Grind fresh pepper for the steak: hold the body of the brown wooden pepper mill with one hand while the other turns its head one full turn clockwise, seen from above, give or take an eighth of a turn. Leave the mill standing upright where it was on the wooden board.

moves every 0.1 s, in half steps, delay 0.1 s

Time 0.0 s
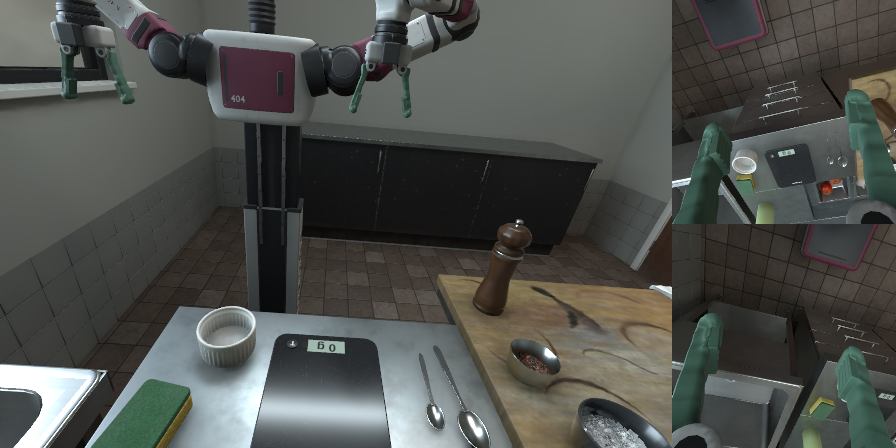C526 R380523422500600500600500499100e345452467 L525518426500600500600500499100e570465466

hold
R501500499500500497500 L503502497504494504500
R504500499500500494500 L507508493513486513500
R506500497497500492500 L511516486521476521500
R507500493497498489500 L514524480528468531500
R508500491497498486500 L514532480530460538500
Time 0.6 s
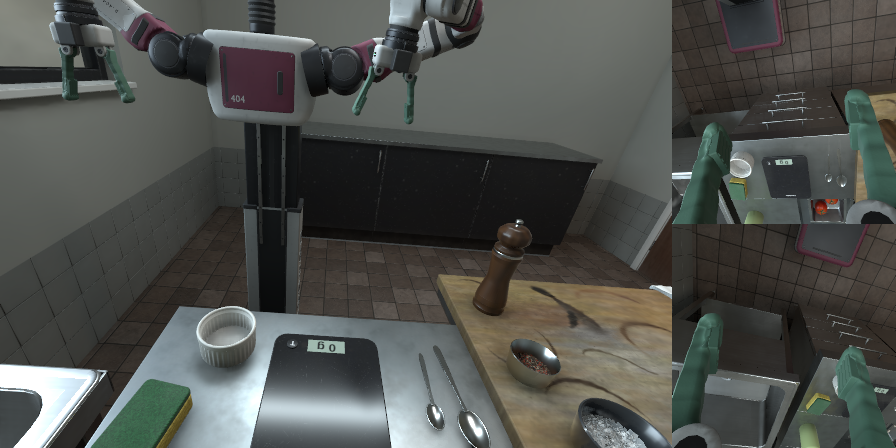C526 R381523421505600499600495500100e342455467 L527520424487599511598511513100e571469464

R508500491498498484500 L515538479530454541500e524574496
R511500491498498484500 L518544476529452542500
R511500491497496483500 L520546477526448542500e514558517
R510500490496496484500 L521546476521446541500e510540527
R508502491497496486500 L525546472517442539500e507554532
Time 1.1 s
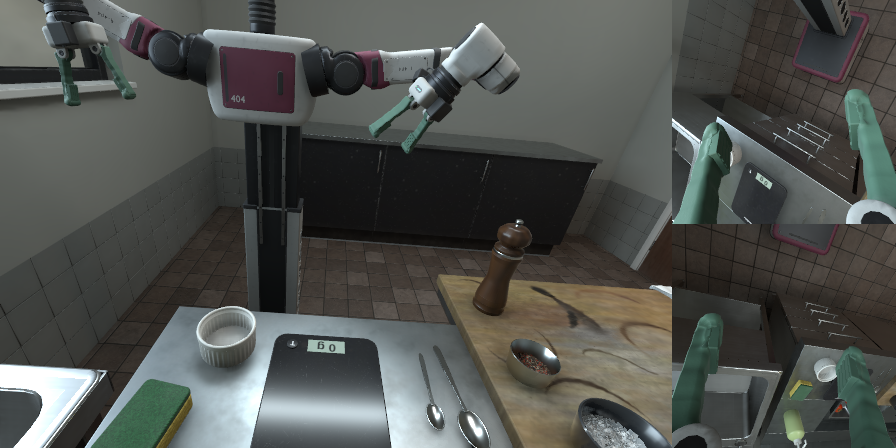C526 R384523418521598496598479503100e334468466 L531532418442579520571537560100e577487464

R508502491497496486500 L531546469514440537500
R511502489496496484500 L539548469512438537500
R511502486497496486500 L548550466509436534500
R511502486497496486500e490548485 L554548466507436530500
R511502486497496486500e491562477 L561546467506434528500
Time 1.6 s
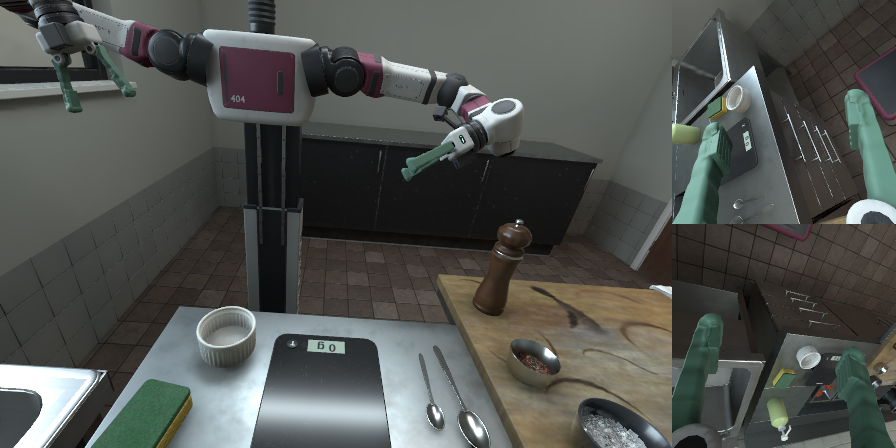C526 R387523415534594494594466507100e330481463 L542545409416552485510542590100e578504475

R513504484497496486500 L569548467504434530500
R513504484497494486500 L576548468503434528500
R514504480497494486500 L580548470502432527500
R517504480496496487500 L585548471502432527500
R517504480496496487500 L588548471499432527500
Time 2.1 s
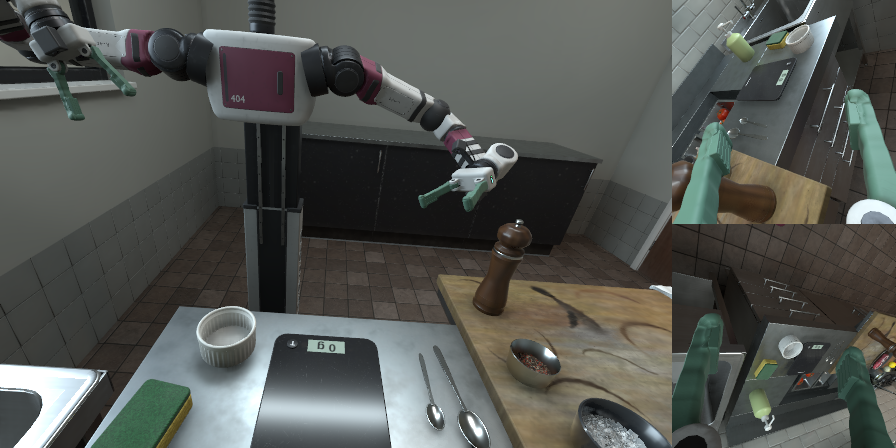C526 R390524410547588493588454513100e329498456 L563558401429531436444531577100e573521485

R517502480496494487500 L585548468497434528500
R517502480497494489500 L579546468496438530500
R515502479499496490500 L566542467496448530500
R514502480499498493500 L551538466496456527500
R511502486497498494500 L534530469496466521500
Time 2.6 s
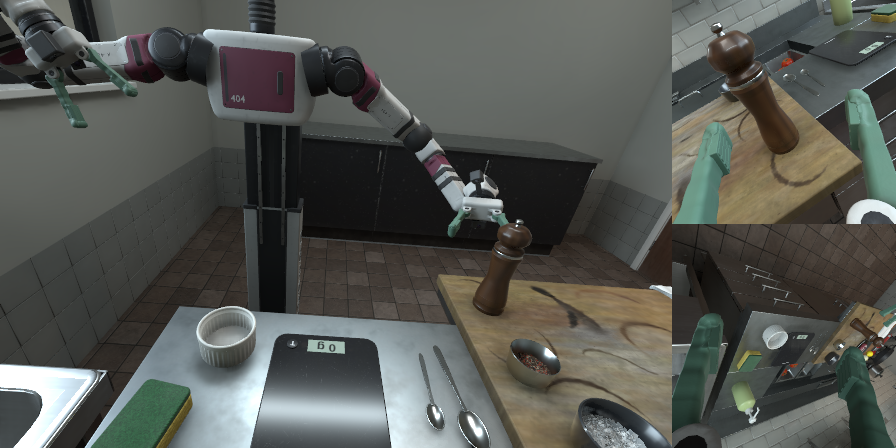C526 R395525405557582493582445518100e332511448 L584571394468515406406509534100e564538487

R508502491499498496500 L522518474496476516500
L513508484497486509500
R503500500499500499500 L504502493499494504500
R500500500
hold
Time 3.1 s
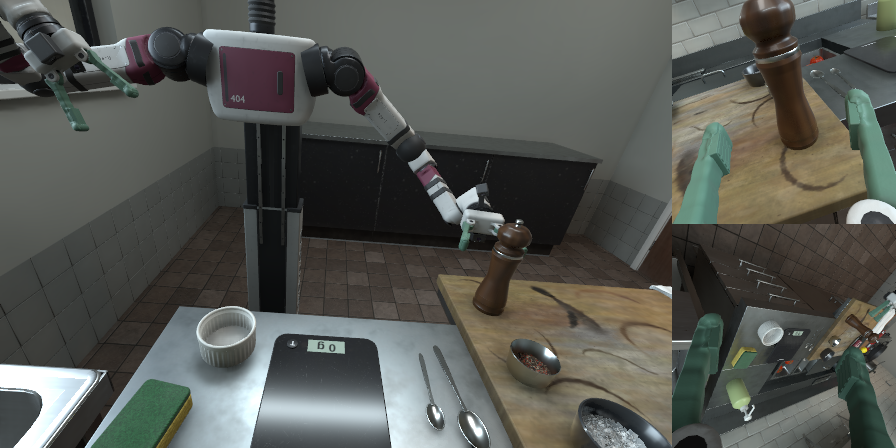C526 R396525403559580493580443520100e334515445 L588575389482510402402499518100e560545483

hold
hold
L493506479
L488512458500500500460
L487516439500500500460
L485516432500500500460
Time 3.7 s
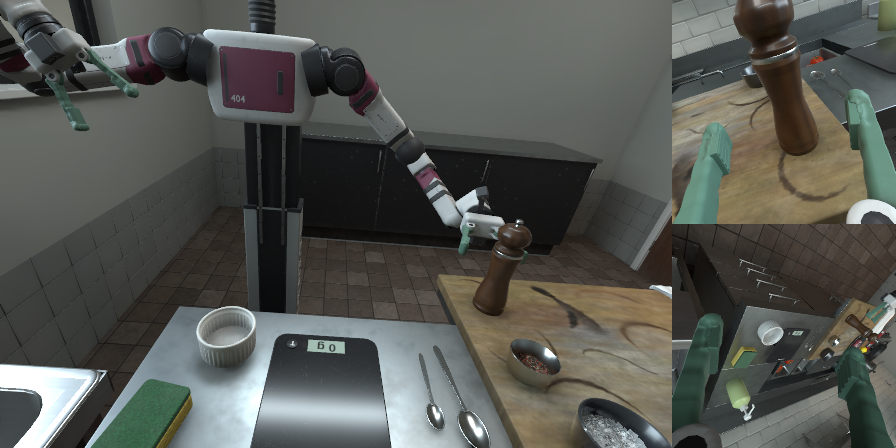C526 R396525403559580493580443520100e334515445 L587577385482510402402500518100e559547479

L487514436
L490510448501500499460
L494504463501500499460
L496502476500500500460
L497502489500500500460
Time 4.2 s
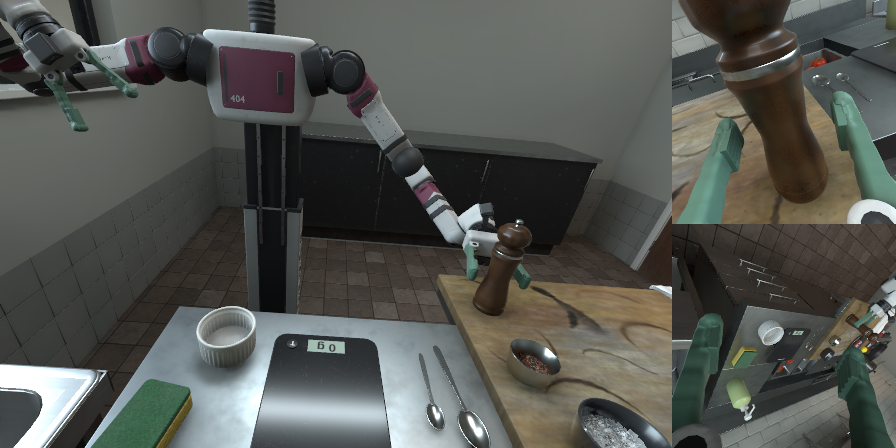C526 R396525403559580493580443520100e333515445 L583580369482510402402500518074e555552464

L500500497500500500460
L501500501500500500460
L501500501500500500460
L500500500500500500460
hold
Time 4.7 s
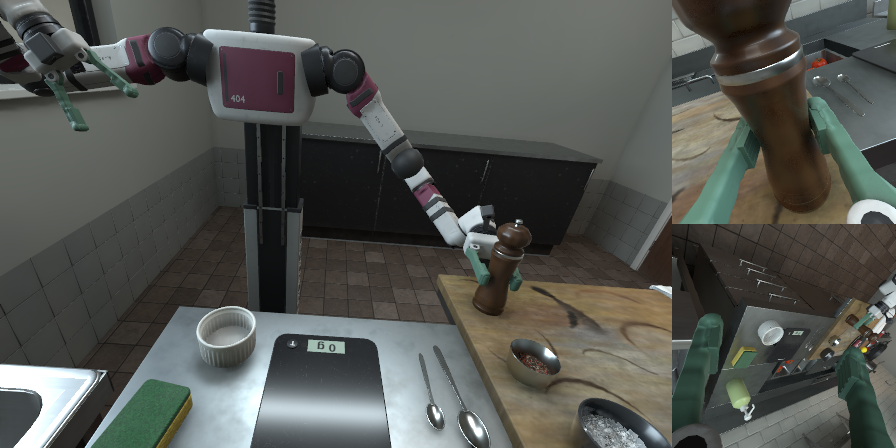C526 R396525403559580493580443520100e334515445 L583580368481510402402500519040e554552462

hold
hold
R515500482499496493476 L493478499
R534502460497494486500 L480458497501500499500
R553502440494492483500 L449454492500502497500
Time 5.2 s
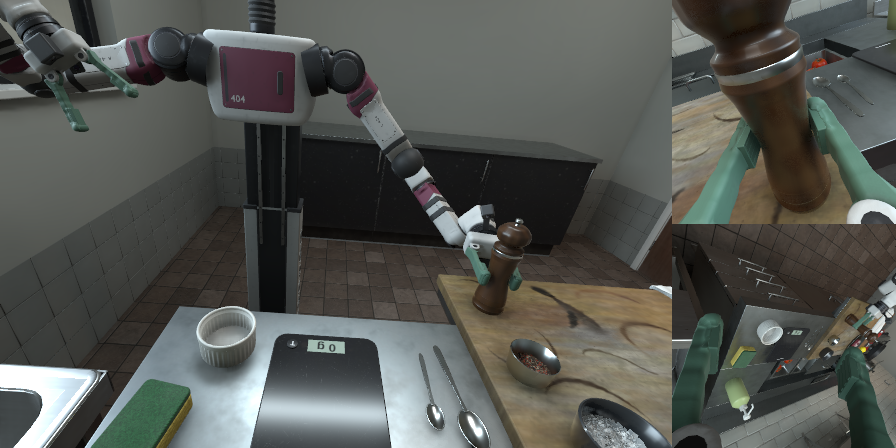C526 R398525401561579493578442521100e335517443 L582578368482510402402500518039e555552463

R567502429494490480500 L419458488
R582498420496492482500 L398466484499504499500
R591496419497494486500 L385476482499508496500
R597492422497496492500 L380482482499508496500
R600490424500496497500 L380486482499508496500
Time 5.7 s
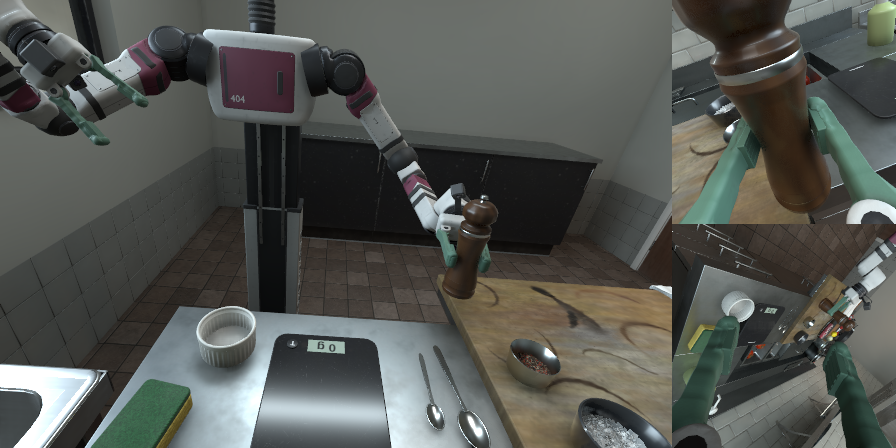C526 R417525381573568496566431529076e359532419 L560569364480511403402503520039e552554475

R601490432501496501500 L380488482499508496500
R606492439501498507500 L378490481499508496500
R607494446501498513500 L377490482500510494500
R611496453502498518500 L377490482501510496500
R614500461502498527500 L380492482501510496500
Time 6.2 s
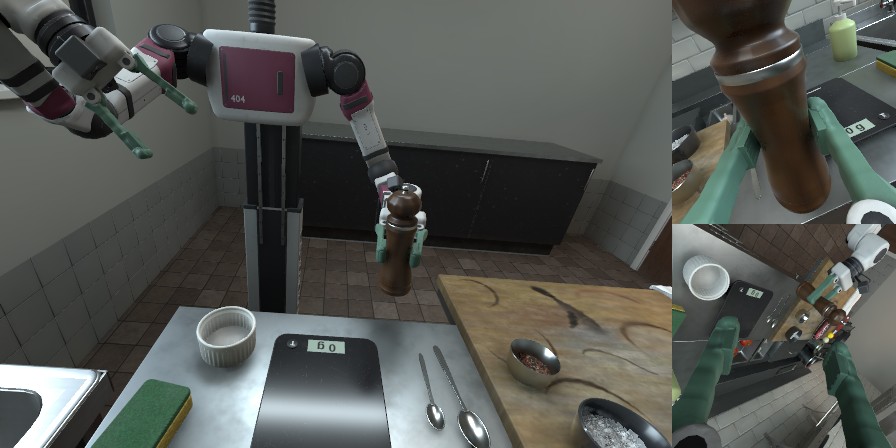C526 R445523363571570502567432531076e389525402 L528566360476511403403508525039e539563473

R616504471499498535500 L380490482501510496500
R605510485493496547500 L384488484501508496500
R589516498490496555500 L391488485503508497500
R558516507488496552500 L407490486501508499500
R531512508486496545500 L421490489501506499500
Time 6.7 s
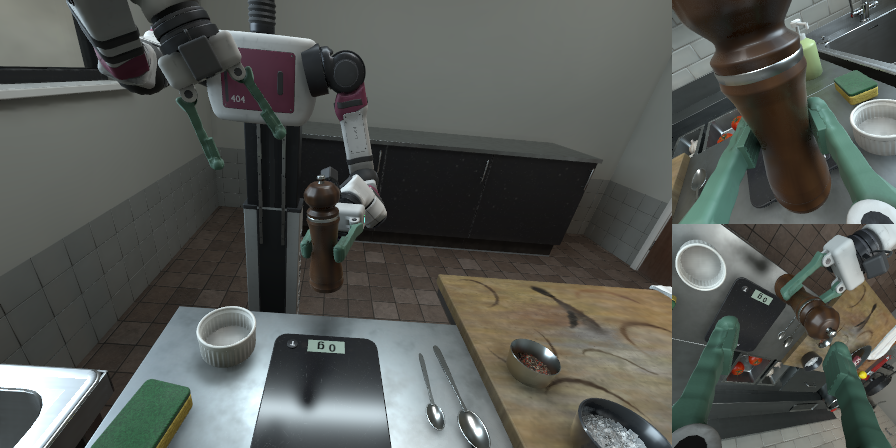C526 R475526356540592505585461535076e420501398 L496563355472511405405511529039e524569466

R511506506487498533500 L438490492
R501504504492498523500 L456494493501504499500
R499502501494498511500 L476498496
R500500500497500503500 L490500499
hold
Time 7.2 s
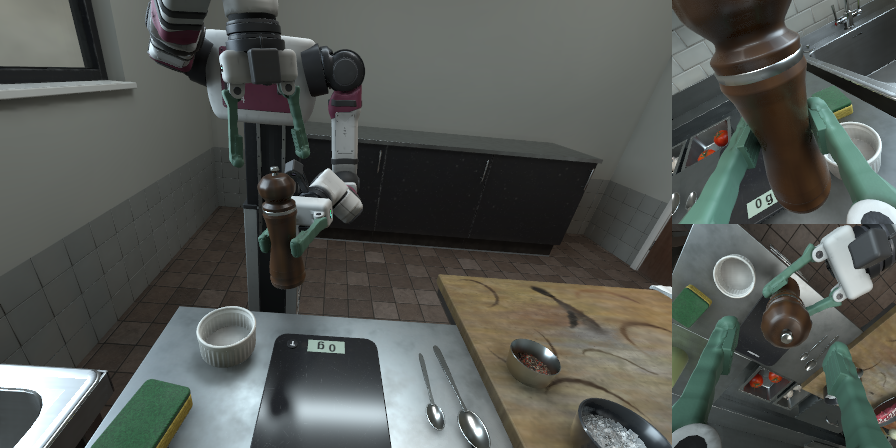C526 R479528358512599498591489540076e433488402 L482561354469512406406512532039e512570462

hold
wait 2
R499498501
hold
hold
R501512501
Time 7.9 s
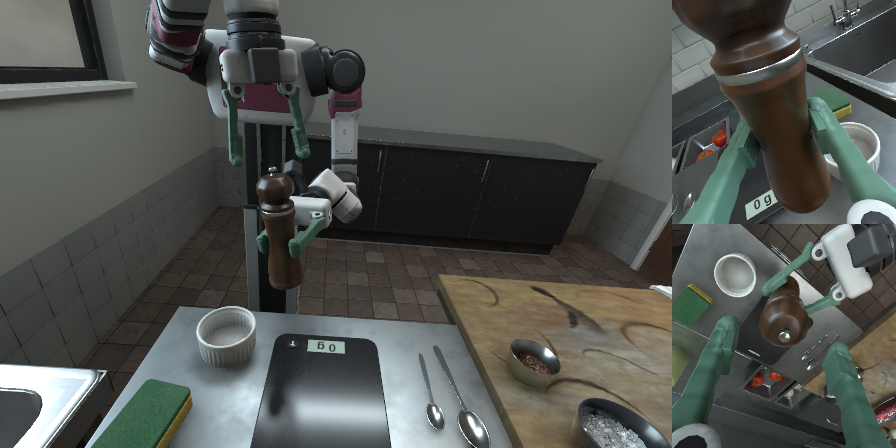C526 R479528358513599498591489539076e432489402 L482561354469512406406512532039e512570462

R504526501
R504540501
R506546500
R506542500500498500500
R504534501499498501460
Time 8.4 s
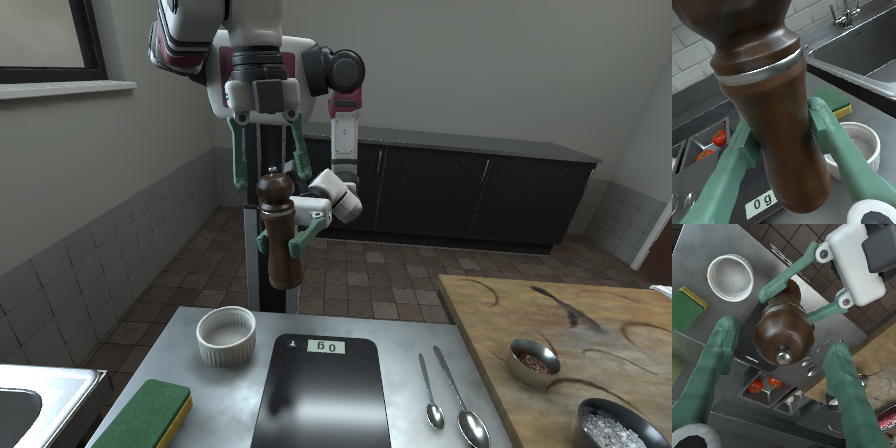C526 R481537358513599498591489540076e433495402 L482561354469512406406512532039e512570462

R503526503499500501460
R501520501500500500460
hold
R500502500
R500500500500500500460
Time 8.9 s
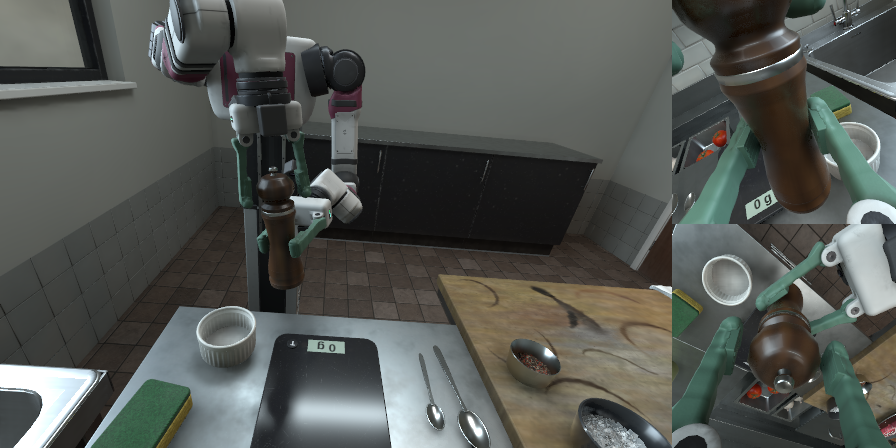C526 R481543358512599498591490540066e433499402 L482561354469512406406512532039e512570462

R500498500500500500460
R500498500500500500460
R499498501499500499490
R499498501499500499490
R499498501500500500490
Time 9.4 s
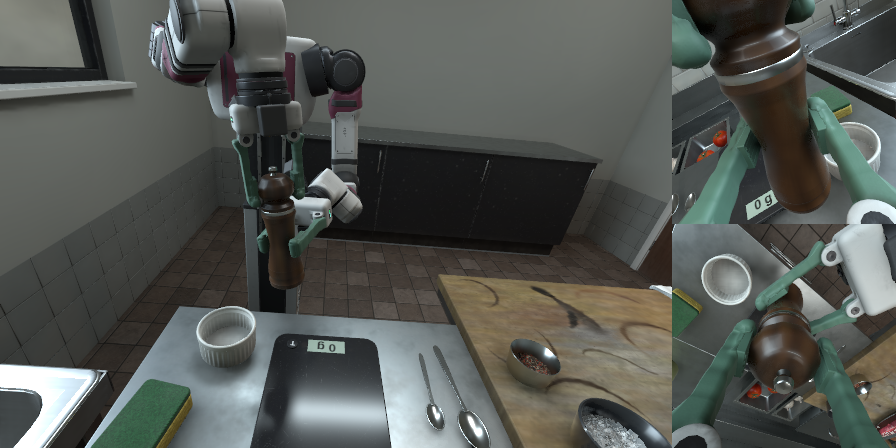C526 R481543358512599497591490540049e433499402 L482561354469512406406513532039e512570462

hold
hold
hold
R500498500
hold
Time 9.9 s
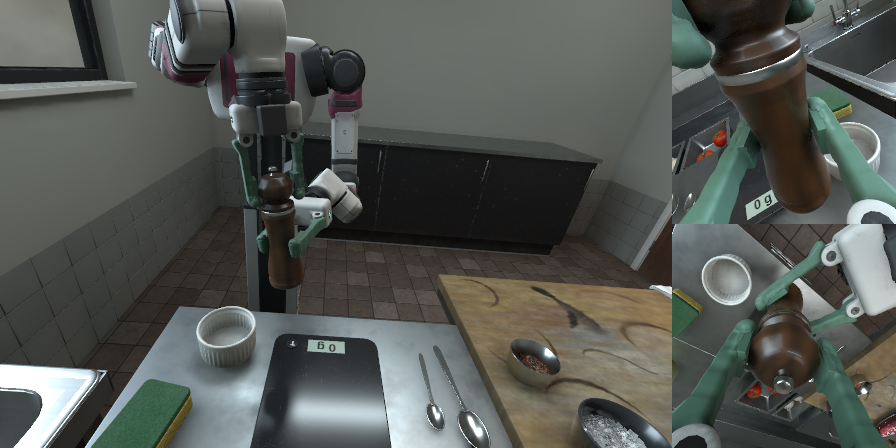C526 R481543358512599498591490540049e433499402 L482561354469512406406512532039e512570462

hold
R500498500504532499500
R500498500507566499500
R500498500510588499500
R499498501511602497500
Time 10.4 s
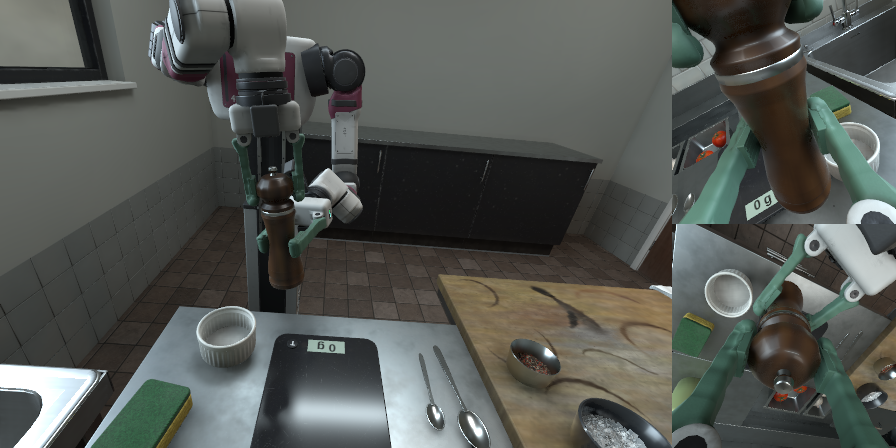C526 R481543358512599498599488509049e433498402 L482561354469512406406512533039e512570462

R499498501514608497500
R500500500514610497500
R500498500513610499500
R500498500513610499500
R500498500511610497500
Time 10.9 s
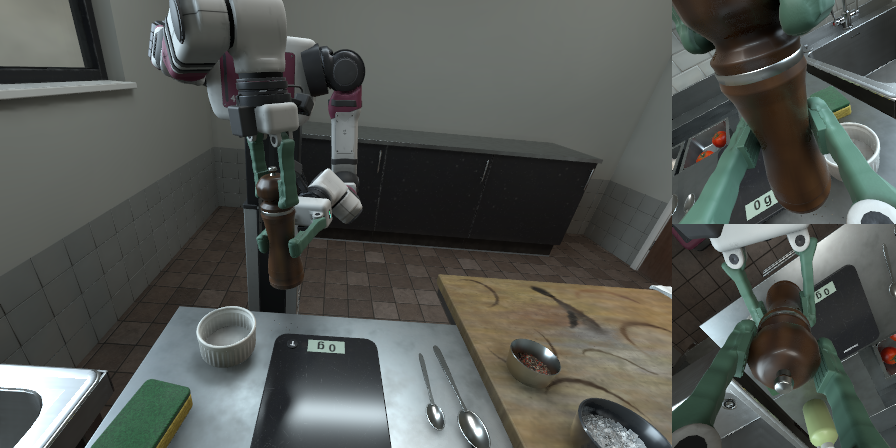C526 R481543358512599498559491420049e433498402 L482561354469512406406512533039e512570462

R500498500511608497500
R500498500513608499500
R500498500514610497500
R500498500511610497500
R500498500511610497500
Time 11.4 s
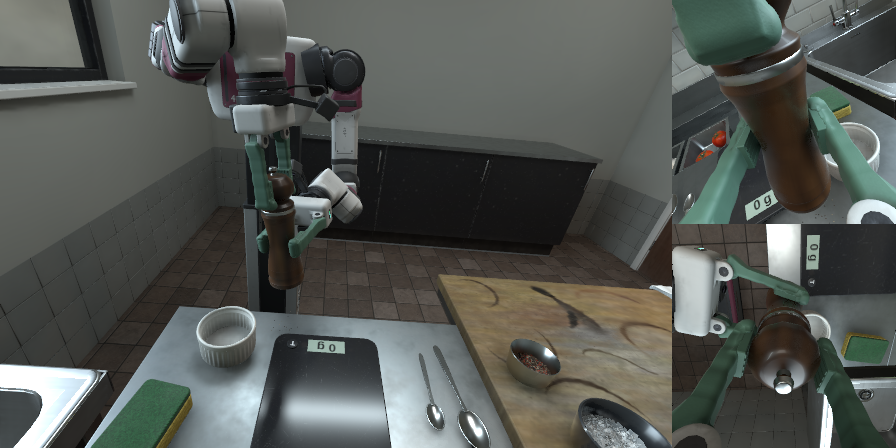C526 R481543358512599498461503408049e433498402 L482561354469512406406512533039e512570462

R500498500513610499500
R499498499513608499500
R499498501513608499500
R499498501513610499500
R499498501513610499500
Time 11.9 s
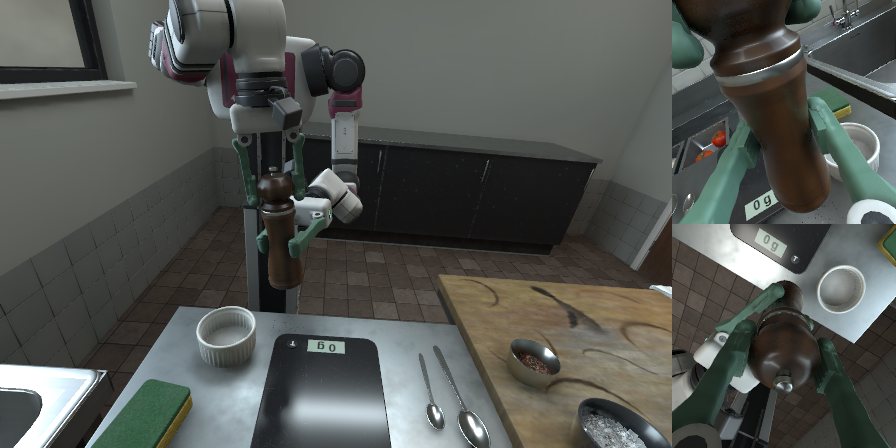C526 R481543358513599498402512486049e433498402 L482561353469512406406512533039e512570462

R499498501513610499500
R499498501513608499500
R500500500514608500500
R500500500516610498500
R499498501513610499500
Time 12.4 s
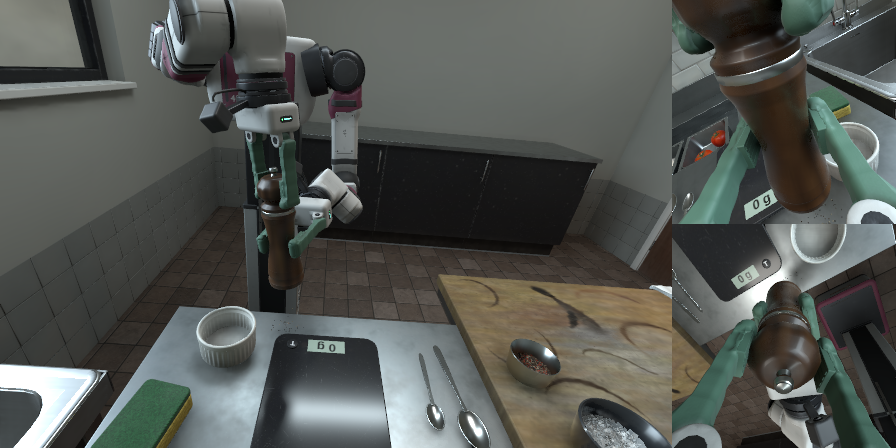C526 R481543358512599498438509578049e433498402 L482561354469512406406512533039e512570462

R499498501513610499500
R499498501514608497500
R499498501514608497500
R499498501513608499500
R499498501513596499500
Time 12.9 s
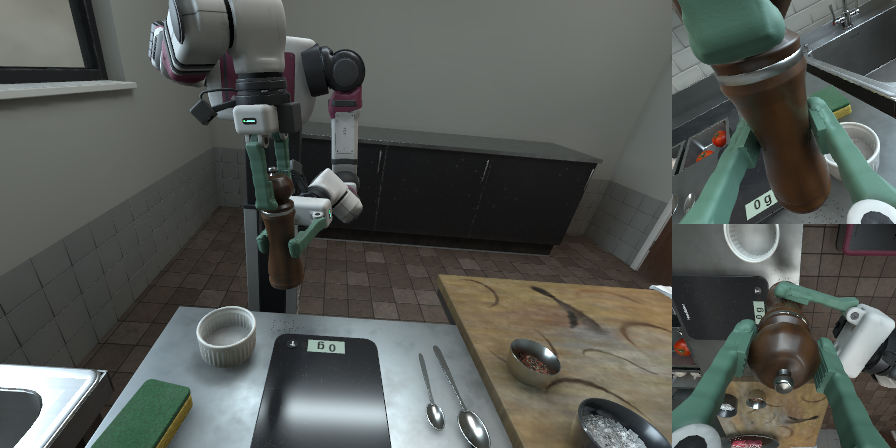C526 R481543358512599498535498594049e433499402 L482561354469512406406512533039e512570462

R500498500510578499500
R500498500506546500500
hold
hold
hold
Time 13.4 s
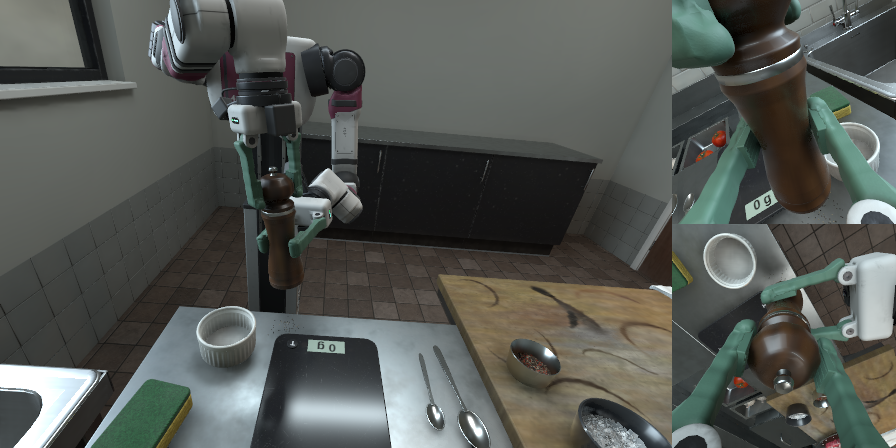C526 R481543358512599498574493567049e434498402 L482561354469512406406512533039e512570462

hold
hold
R499498501500500500514
hold
hold
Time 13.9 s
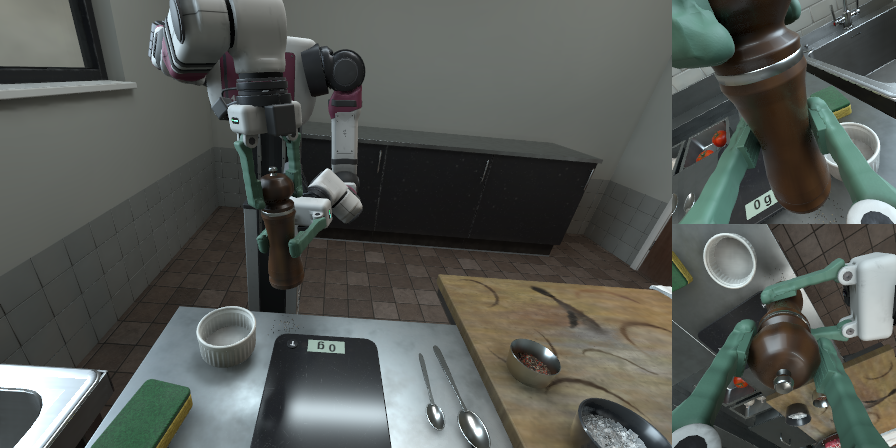C526 R481543358512599498573492568049e433498402 L482561354469512406406512532039e512570462

hold
hold
L500498500500500500500
hold
hold
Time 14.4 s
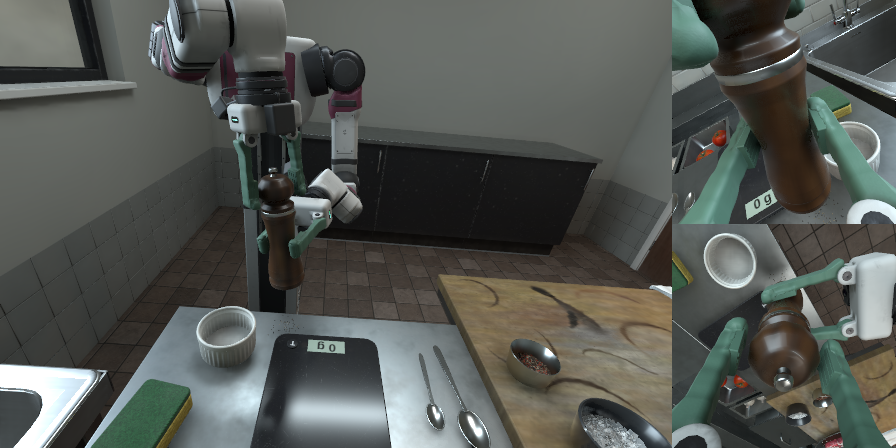C526 R481543358512599498573493567063e433498402 L482561354469512406406512532039e512570462

R499494501500500500513
R497472503
R494452503
R493444504499494499500
R493446504499490499500 L504498504
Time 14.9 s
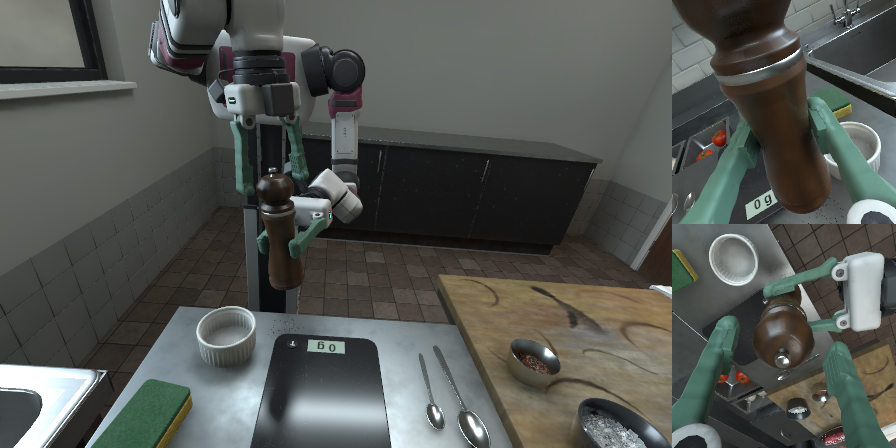C526 R480536358512599498573493568076e433495402 L482561353469512406406512532039e512570462

R493458501 L520502506
R496470501500498500524 L538506507
L564510510500498503500
L585512514500496503500
R501500501 L602512516500494503500
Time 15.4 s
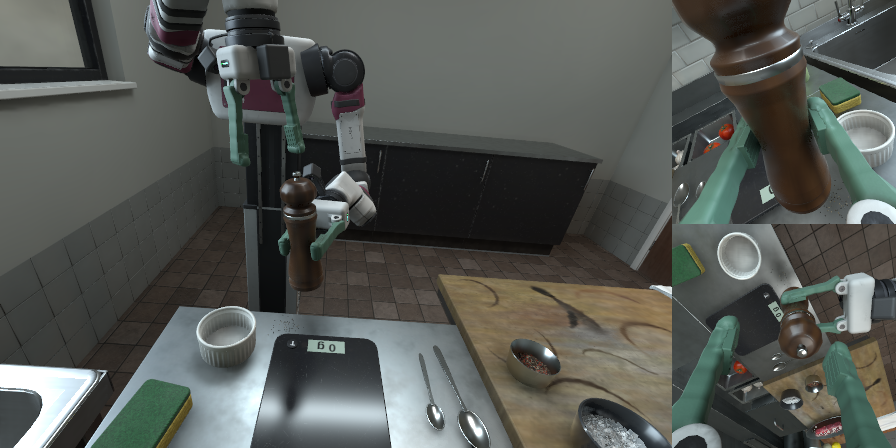C526 R479528358513599498570493571076e432489402 L493563355469512406406511532039e520569464

L610512519500492503500
L613510519499492504500
L615510518499492504500
L616510519499492504500
L616510519500492503500
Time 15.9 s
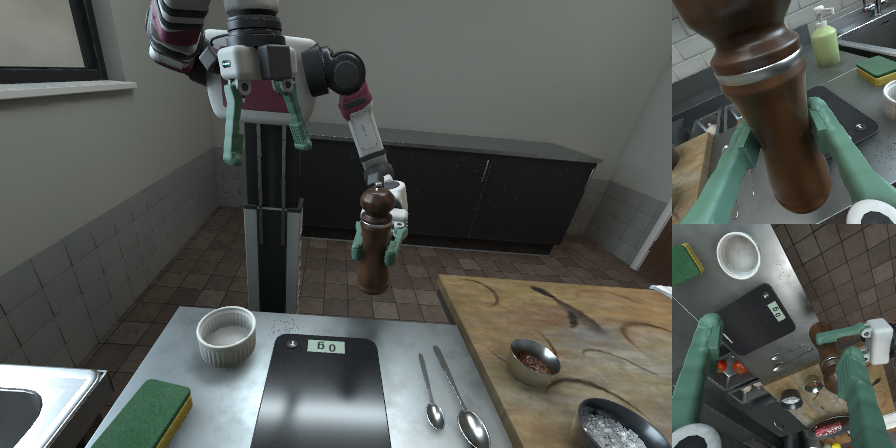C526 R479528358513599498570493571100e432489402 L523565359473511404404507528039e537564471

L615508518500492503500
L615508518500492506500
L613510519500492506500
L613512519500492503500
L613514519500492503500
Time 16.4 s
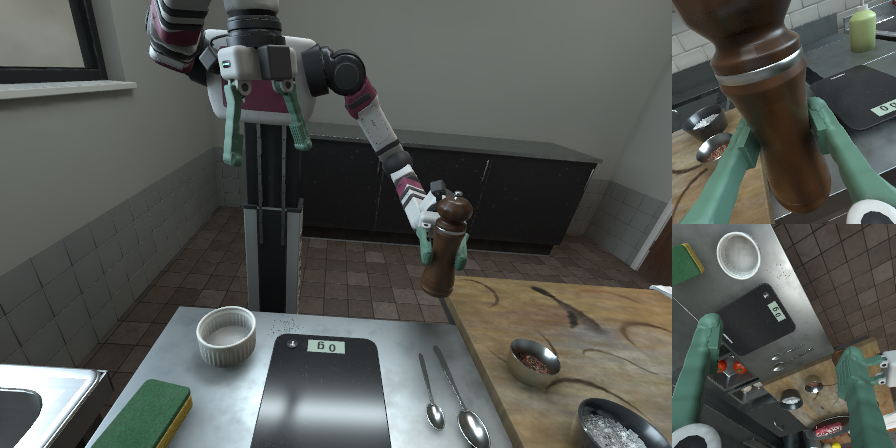C526 R479528358513599498570493571100e432489402 L555568364477511403403503523039e550556475

L609516518500494503500
L593524514500494503500
L574530511
L550536510499496501500
L528536505
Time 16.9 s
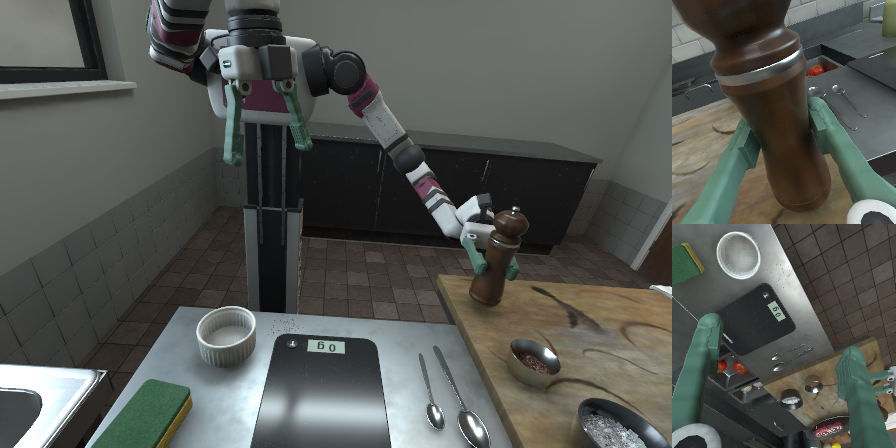C526 R480528358513599498570493571100e432489402 L581575367481510402402501519039e556551468

L510526501
L501516501
L499506501
hold
hold
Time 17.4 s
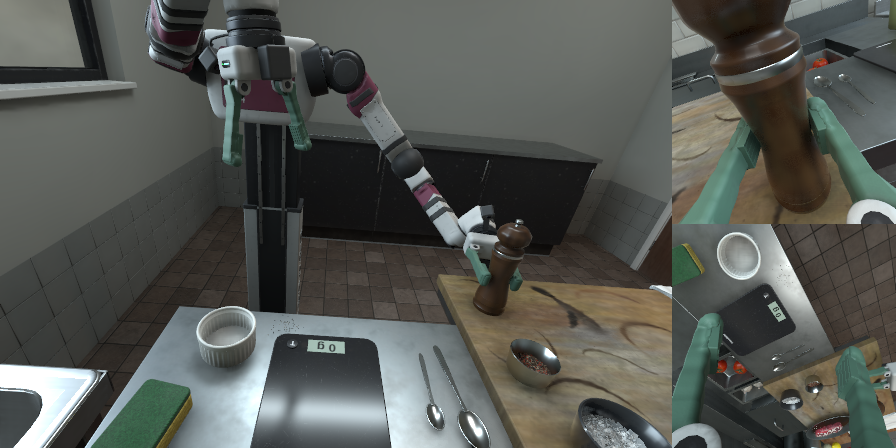C526 R479528358513599498570493571100e432489402 L583580368482510402402500518039e554552462

hold
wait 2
R499500499
hold
hold
L499500501501500501514
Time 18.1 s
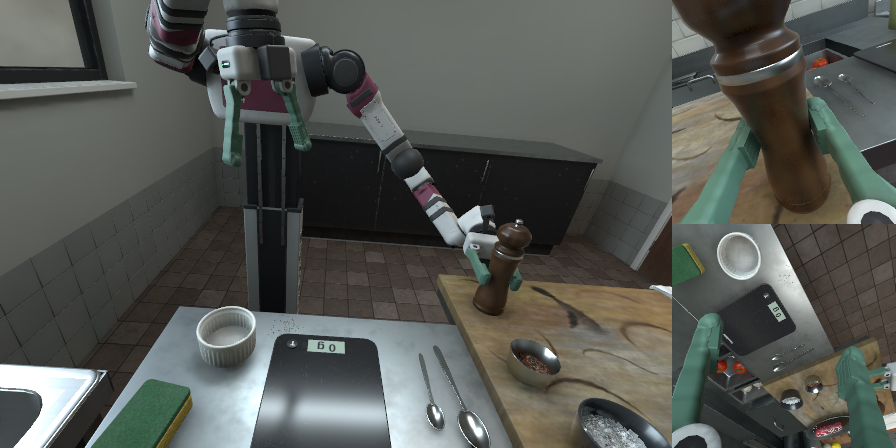C526 R479528358513599498570493571100e432489402 L583580368482510402402500518039e554552462

hold
L500500500
hold
hold
hold
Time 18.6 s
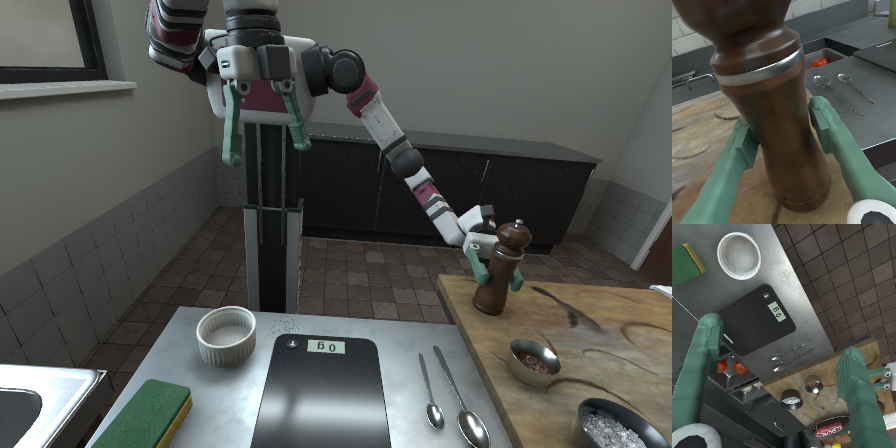C526 R479528358513599498570493571100e432489402 L583580368482510402402500518048e554552462

L500500500500500500540
L501498510499500499540
L503496523500500500540
L506494540500500500535
L509492554
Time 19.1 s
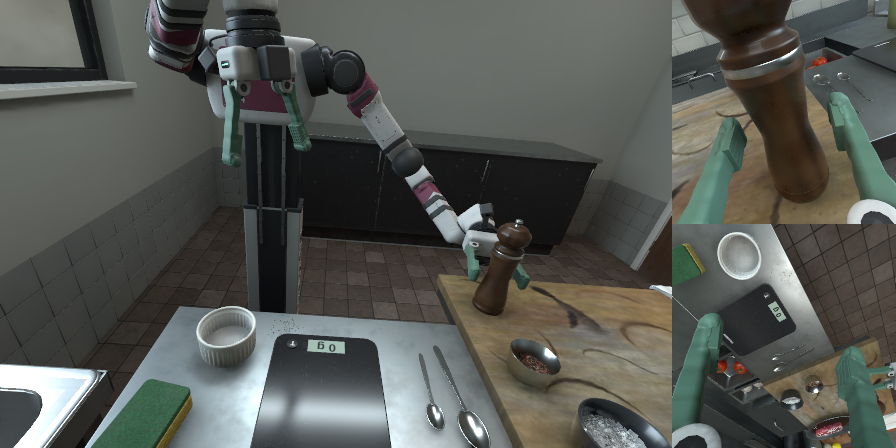C526 R479528358513599498570493571100e432489402 L584580371482510402402500518078e555552465

L509488568
L512484576
L512484576
L510482569
L509484557
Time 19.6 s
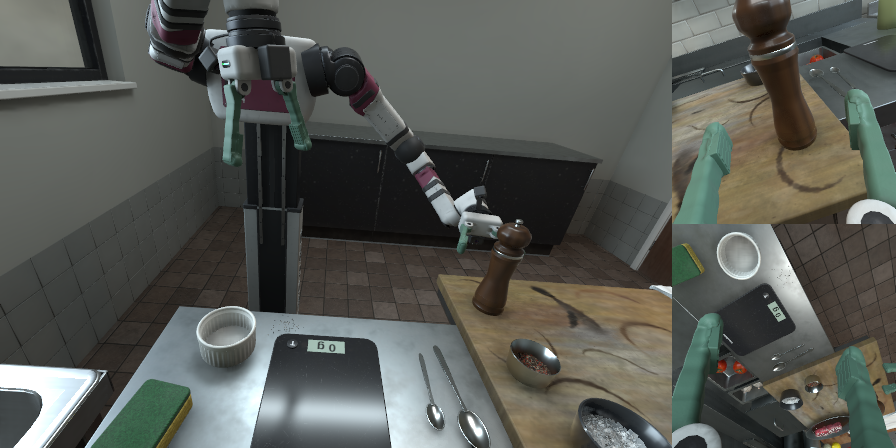C526 R479528358513599498570493571100e432489402 L587576390482511402402500518100e559546483

L506488545
L502492527
L501496510
hold
hold
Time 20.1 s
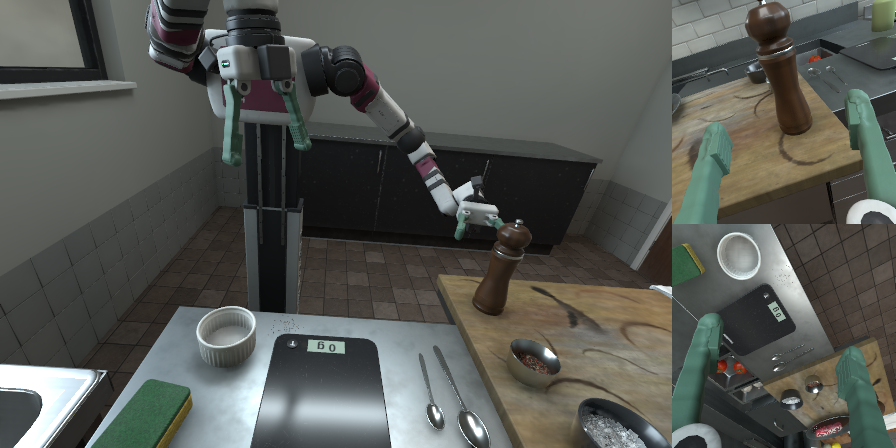C526 R479528358513599498570493571100e432489402 L589574399482510402402500518100e561541492

L499500499
hold
hold
hold
hold
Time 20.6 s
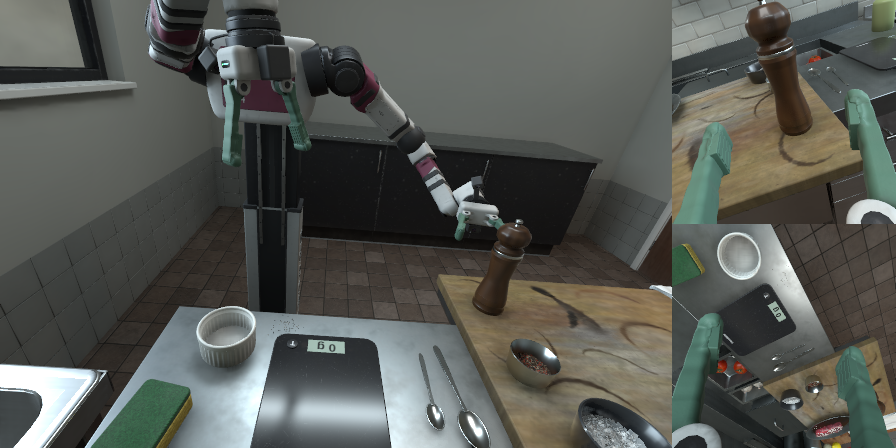C526 R479528358513599498570493571100e432489402 L589574398482510402402500518100e561541492

hold
hold
hold
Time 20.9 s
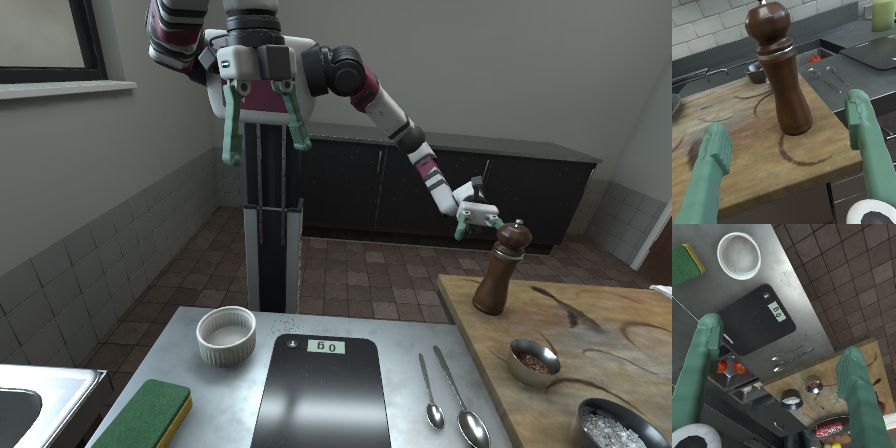C526 R479528358513599498570493571100e432489402 L589574398482510402402500518100e561541492

hold
hold
hold
hold
hold
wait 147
done
